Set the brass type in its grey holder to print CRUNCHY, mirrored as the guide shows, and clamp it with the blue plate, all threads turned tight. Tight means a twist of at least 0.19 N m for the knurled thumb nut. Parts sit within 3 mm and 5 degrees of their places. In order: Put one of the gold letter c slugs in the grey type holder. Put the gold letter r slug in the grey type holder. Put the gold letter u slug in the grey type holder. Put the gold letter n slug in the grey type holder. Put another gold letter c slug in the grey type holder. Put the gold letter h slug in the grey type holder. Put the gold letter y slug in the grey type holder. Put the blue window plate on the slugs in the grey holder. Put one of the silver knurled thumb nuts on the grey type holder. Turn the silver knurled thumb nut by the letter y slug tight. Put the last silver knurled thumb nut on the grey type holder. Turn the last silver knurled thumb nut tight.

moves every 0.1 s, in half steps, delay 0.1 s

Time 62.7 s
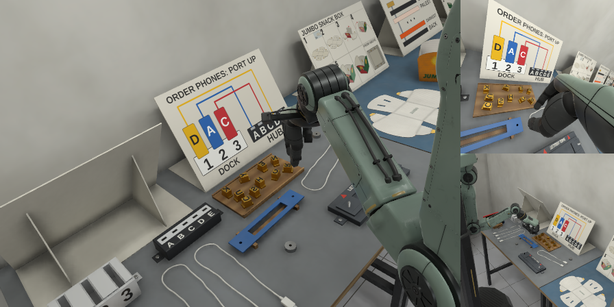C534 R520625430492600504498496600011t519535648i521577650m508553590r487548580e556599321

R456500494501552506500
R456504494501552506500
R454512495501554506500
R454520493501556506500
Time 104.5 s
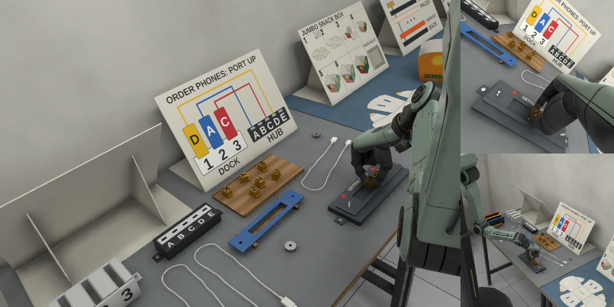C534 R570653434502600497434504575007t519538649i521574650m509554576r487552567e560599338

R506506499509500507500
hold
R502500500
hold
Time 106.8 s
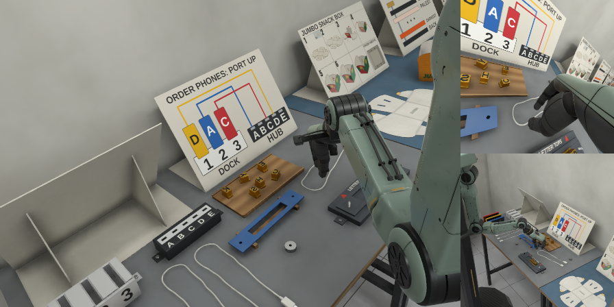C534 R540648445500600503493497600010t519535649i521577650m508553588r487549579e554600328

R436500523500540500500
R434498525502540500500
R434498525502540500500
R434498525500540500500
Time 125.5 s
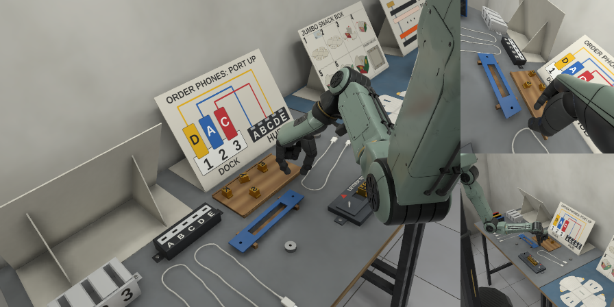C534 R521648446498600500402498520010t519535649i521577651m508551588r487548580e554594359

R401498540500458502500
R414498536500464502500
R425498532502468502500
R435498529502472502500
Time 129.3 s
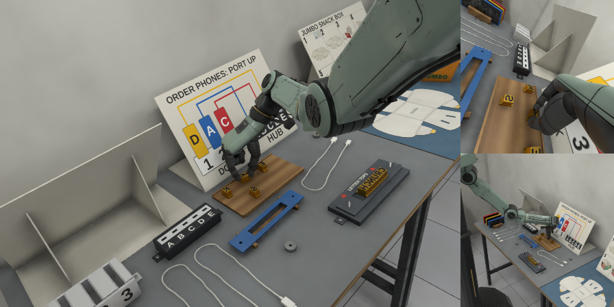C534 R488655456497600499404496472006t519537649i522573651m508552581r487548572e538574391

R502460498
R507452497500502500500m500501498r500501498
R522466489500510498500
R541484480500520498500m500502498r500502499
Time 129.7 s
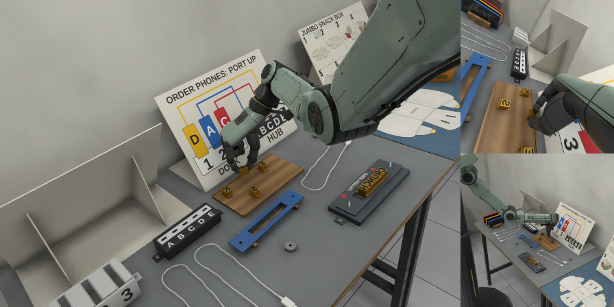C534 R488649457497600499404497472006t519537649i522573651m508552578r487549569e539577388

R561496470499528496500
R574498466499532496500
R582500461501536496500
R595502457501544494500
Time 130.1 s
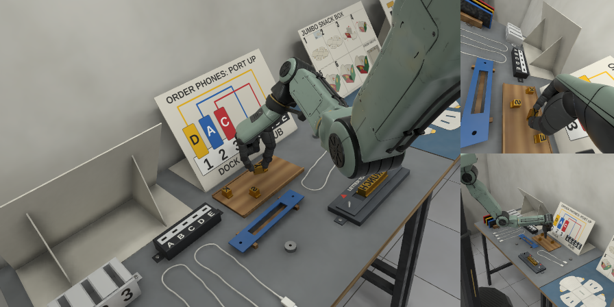C534 R501645451499600500400499492007t519537649i522573651m508554576r487551568e546587374

R606502453499548494500
R608502451497550493500
R608502451497550492500
R608502453497550492500
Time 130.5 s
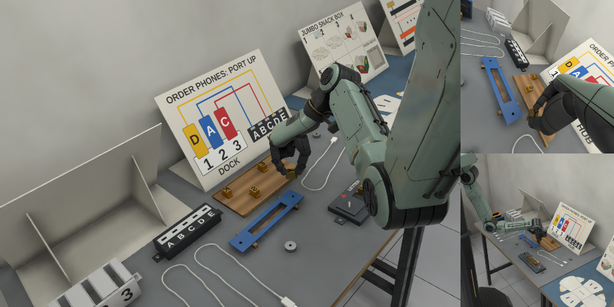C534 R523645441502600500404502527007t519537649i522573651m508554576r487552568e554596353

R608502453497548493500
R606502453495548493500
R597502457495544493500
R580502467497536493500
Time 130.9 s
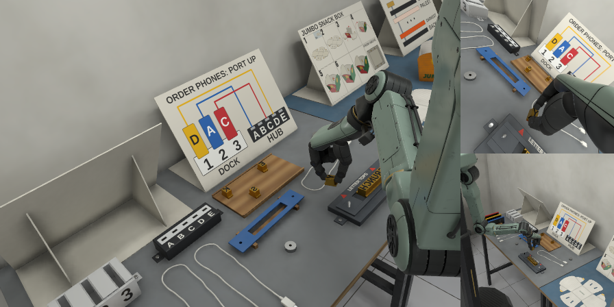C534 R547645430505600496420507560007t519537649i522573651m508554576r487552568e556599335

R554502477497524495500
R528506490497512495500
R510508497498504498500
hold
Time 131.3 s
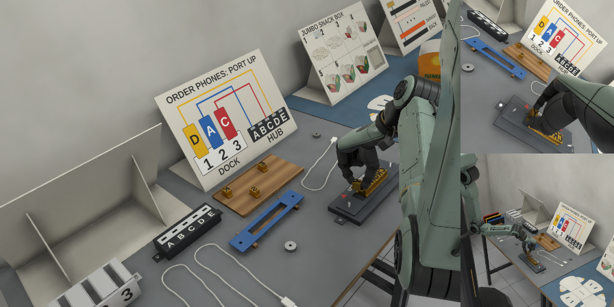C534 R559646425506600493433510574007t519537649i522573651m508554576r487552568e556600329

R502502500500500498500
R500500500
hold
R500502500t503512497i501489496
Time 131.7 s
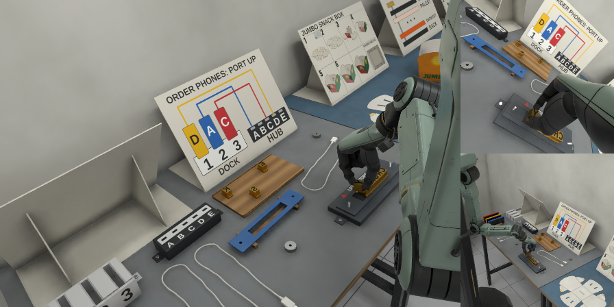C534 R560646425507599493434510574007t519537649i522573651m508554576r487552568e556600329

R502510500500502500500
R502516502
R502518502
R502514502
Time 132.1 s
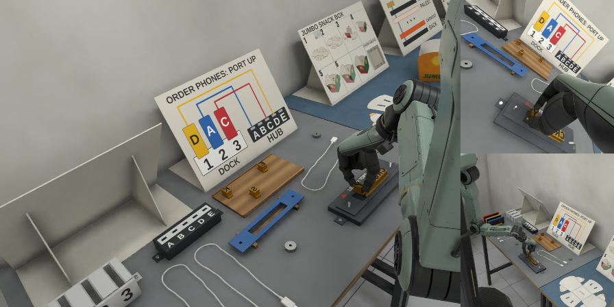C534 R560648425507599492434510575007t521537649i521573650m508554576r487552568e555600328

R502512502
R502508502
R502506500
R502506500
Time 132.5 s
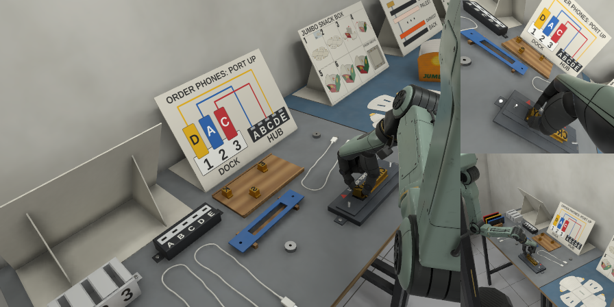C534 R560651426507599493434510575007t521537649i521573650m508554576r487552568e556600329

R500504500
R500502502
R497502504
R498502502502500502500
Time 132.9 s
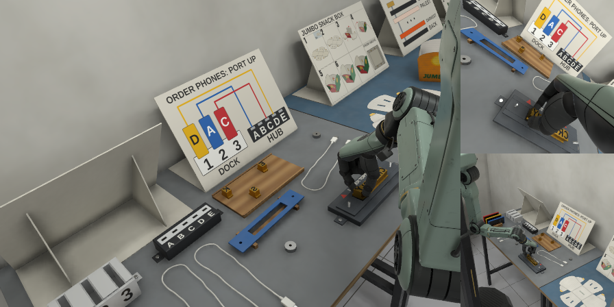C534 R560652426507599493434510575007t521537649i521573650m508554576r487552568e556600329

R502502498507500507500
R505504497512500512500
R505506497512500512500
R503506496509500509500t500512497i501491498
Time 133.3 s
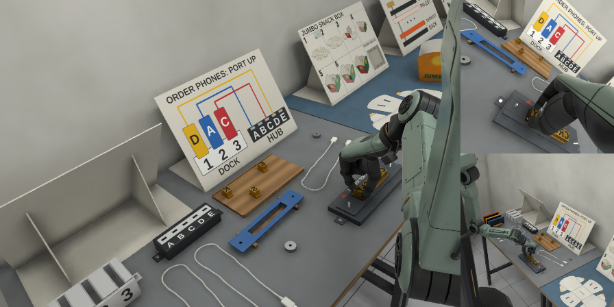C534 R560652426504600496434505575008t521537649i521573650m508554576r487552568e555600327

R503508496505500505500
R500506498504500503500
hold
R500500500
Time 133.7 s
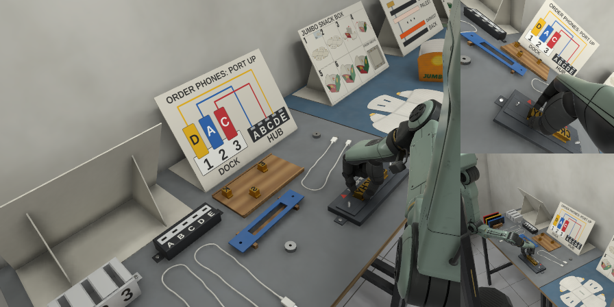C534 R561654425498600502434497575007t520537649i521573651m508554576r487552568e554600325

Rt502512497i502489497
hold
Rt501507498i501494498
Rt500501500i500499500
R500498500t500499500i500501500
hold
R500490500t500499500i500501500
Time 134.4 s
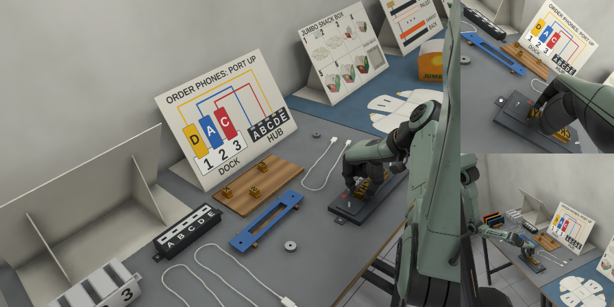C534 R561654425497600503434496575009t519536649i521575651m508554576r487552568e554600324

R500474500i499501500
R500462500t500497500i499503500
R500460500t500498500m500498503r500499503
R500468500t500500499i500502499m500499505r500498507
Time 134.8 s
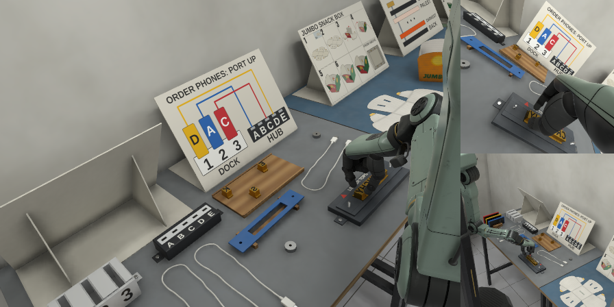C534 R561649425498600503434496575011t519535649i521576651m508554576r487552568e554600325

Ri500500499m500499509r500497508
Rt500501500m500500508r500498507
R500500500m500500504r500499505
Rm499500503
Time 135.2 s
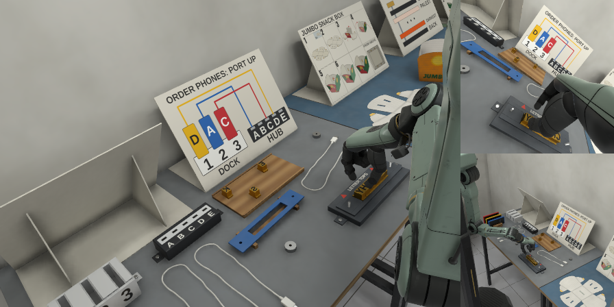C534 R561645425498600503434496575011t519535648i521578650m509552584r487548576e554600325

Ri500501500m499499503r500500502
Rt500491502i500512503m499500510
Rt500474502i502526503m499509536
Rt500462500i506536501m498540557
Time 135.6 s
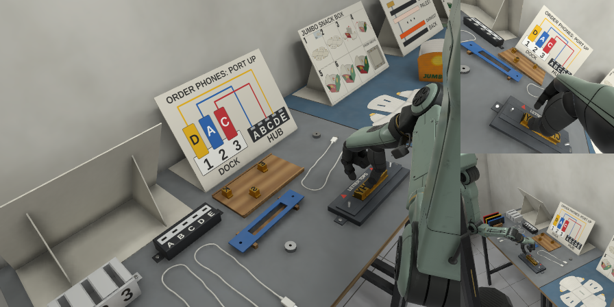C534 R561644425497600503434496575014t519533649i521581651m508551589r487548579e554600325

Rt500462497i508529498m500567551
Rt500475496i506521496m501558527
Ri505511497m501533505
Rm501516500
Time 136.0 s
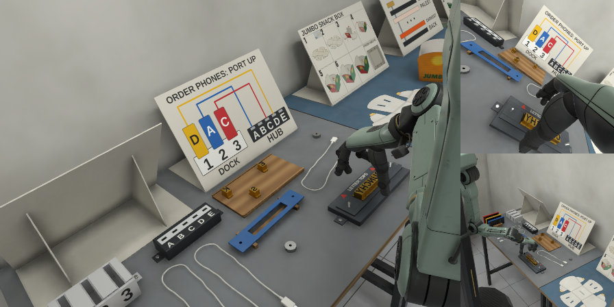C534 R561645425497600503434496575103t519491649i528616652m507610650r487548579e554600325

hold
R496500499t500507501i501499500m501496500
R484500498t500510501i500495500m500489499
R464500495t500513501i500492500
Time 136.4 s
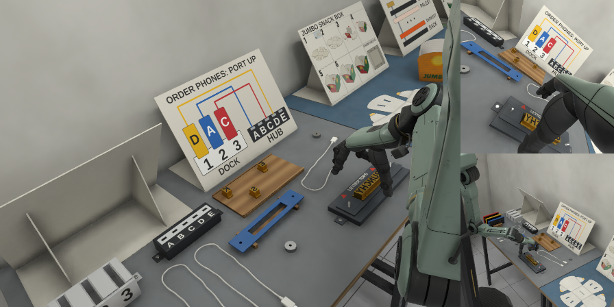C534 R561645425497600503434496575115t519489648i531622650m508624650r487548579e554600325

R437500491500498500500t500511500i500494498m500492500
R413500485t500511500m500492500
R395500483500498500500t500511500i500496499m500489501
R389498482500496500500t500511500i500494500m500489500
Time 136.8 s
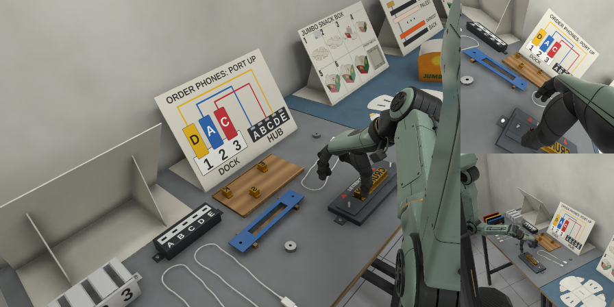C534 R548645423498600502433497574088t519504649i530611650m508610650r487548579e553599320

R389498482500496500500t500510500i500491500m500489500
R389500482500496502500t500503500i500489500m500495500
R391502482500496502500t500503500i500490500m500496500
R397504485t500502500i500495500m500498500
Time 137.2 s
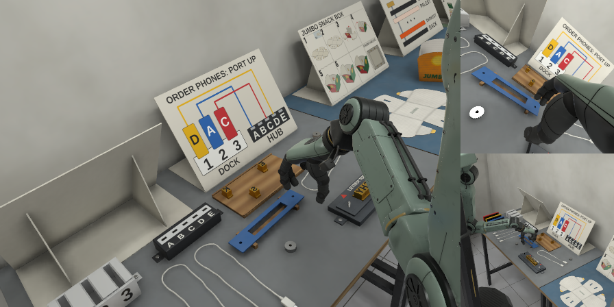C534 R523644419499600501431498572065t519515649i530602650m508597650r487548579e556599315

R413518487500498502500t500499500i501500500m500499500
R433530490t500504500i500499500m500497500r500500499
R460532494502498502500t500501500m500499500r500500501
R484524498t500502500m500499500r499500500
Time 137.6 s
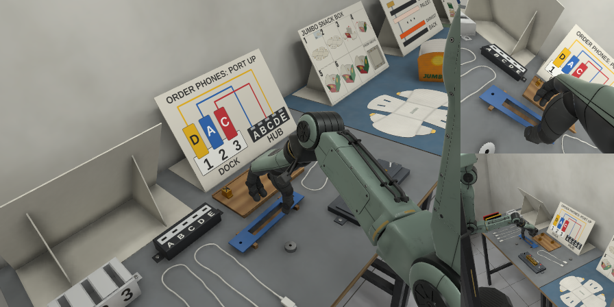C534 R506647416500600501430499571062t519516649i531598650m508596650r487548579e558599317

R498514498t500499500i500498500m500501500r500500501
Ri500499500
R500500500
hold
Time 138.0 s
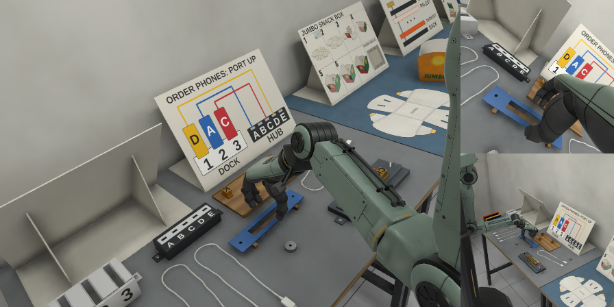C534 R502652416499600502430498571059t519517649i530595650m508595650r487548580e558599316

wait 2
R500502498
R501506496
R499514496
R499520496
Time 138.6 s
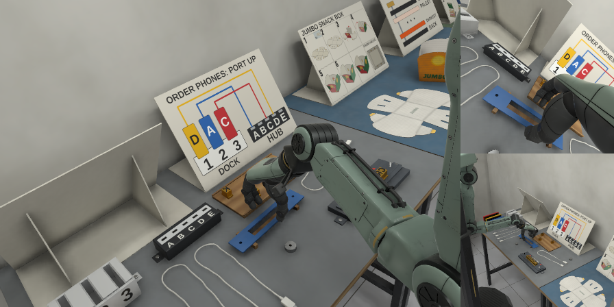C534 R502653415499600502430498571059t519517649i530595650m508595650r487548580e558599316

R501524496
R500524498
R500518500
R500512500
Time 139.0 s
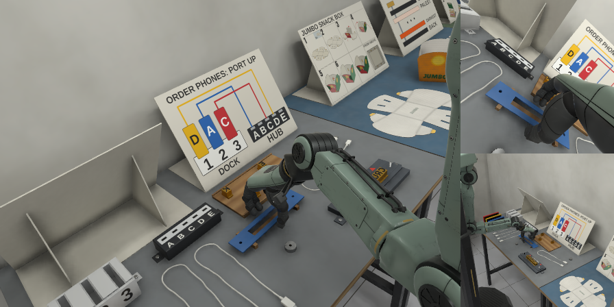C534 R502658415499600502430498571059t519517649i530595650m508595650r487548580e559599315

hold
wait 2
Rt500503500i500497500m500496500
Rt500505500i500495500m500495500
Ri500495500m500495500
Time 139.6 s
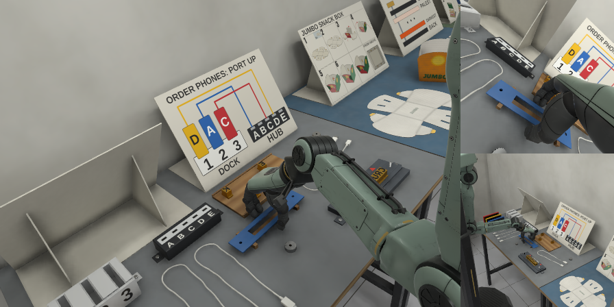C534 R502659415499600502430498571059t519517649i530595650m508595650r487548580e559599315

Rt500504500i500495500m500495500
Rt500504500i500495500m500495500
Rt500504500i500495500m500495500
Rt500504500i500495500m500501500
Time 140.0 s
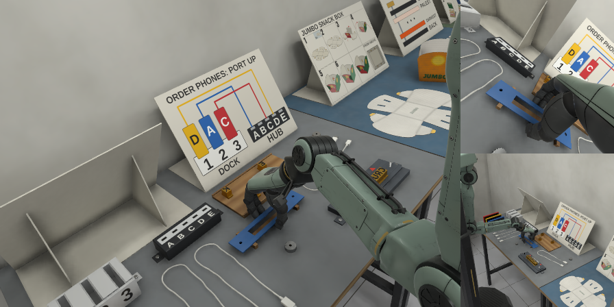C534 R502659415499600502430498571047t520523649i530589650m508588650r487548580e559599315

Ri500498499m500498499r500500499
Rt500509498i500497499m500496498r500500497
Rt501513497i499495498m500493498r500500496
Rt501512498i499494499
Rt501512498i499493499m500493499r500500496
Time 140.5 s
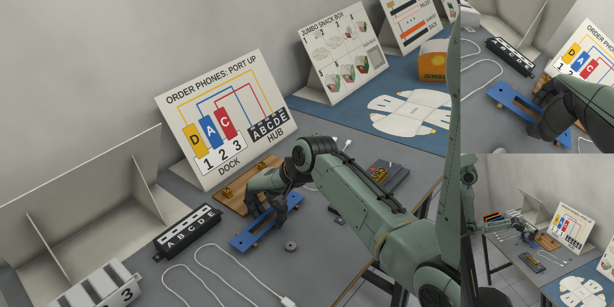C534 R502659415499600502430498571044t520525648i530587650m508587649r487548577e559599315

hold
Rr500500497
Rr500501497
R500492500
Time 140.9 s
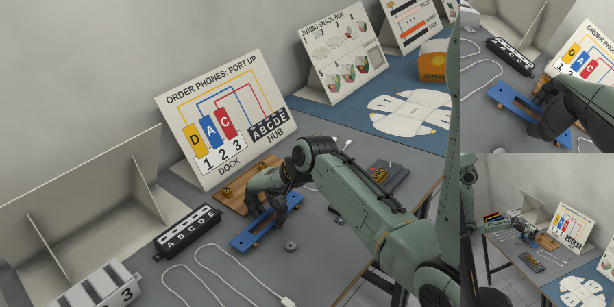C534 R502659415499600502430498571043t520524648i530587650m508587650r487548573e559599315

R500480500r500501497
R500464500
R502450500r500501497
R516452504498500500500
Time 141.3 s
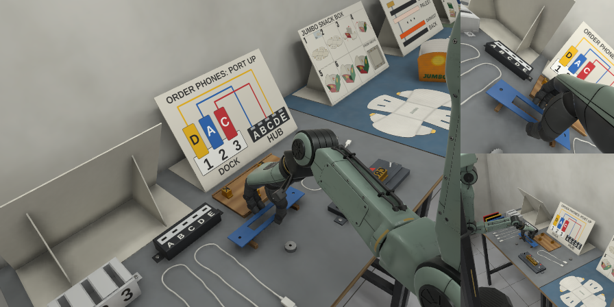C534 R502653415499600502430498571043t520524648i530587650m508587650r487550570e559599315

R539470512
R568488522496500497500r499502499
R595496530
R611498532497502495500
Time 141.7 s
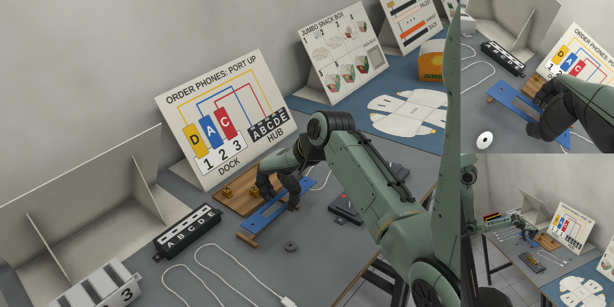C534 R513648418499600500430499571043t520524648i530587650m508587650r486551568e557599316

R618500533495502495500
R618500535495502493500
R620500535497502493500
R618500535495502493500
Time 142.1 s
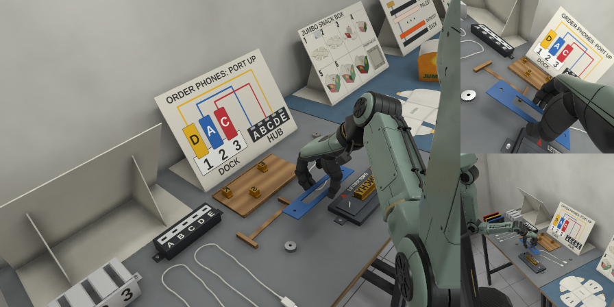C534 R539648425502600498430503572043t520524648i530587650m508587650r486552567e554600322

R618498535495502493500
R609498532497502493500
R587500527497502495500
R558504518497502495500
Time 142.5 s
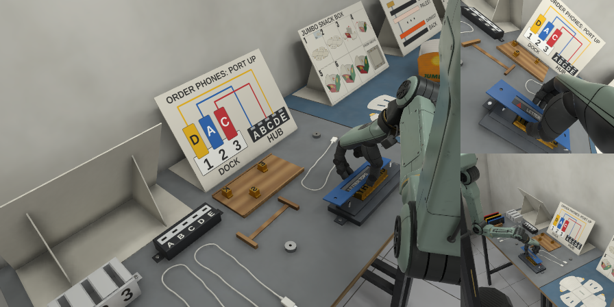C534 R563648432504600495432506573043t520524648i530587650m508587650r486552567e557599334

R531512510
R510512501
R502504500
hold
